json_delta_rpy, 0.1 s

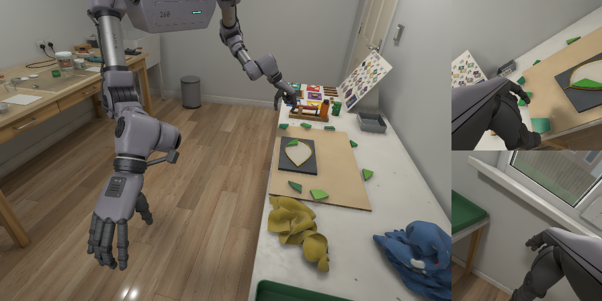R 575 -423 173, 13 -1 -99, 61 -79 9, 96, tips 15 -12 123, 26 105 124, 5 106 125, -16 106 122, -40 102 103. L 230 428 116, 1 -5 -100, -64 -77 3, 38, tips 15 -10 124, 24 -82 125, 5 -44 74, -11 -40 66, -27 -37 59. Base. Camera 960 -496 620, -66 52 -55, 61 79 2

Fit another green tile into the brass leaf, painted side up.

{"left": {"position": {"x": 14.6, "y": 20.2, "z": -6.3}, "rotation": {"roll": -0.5, "pitch": -0.7, "yaw": -0.2}}}
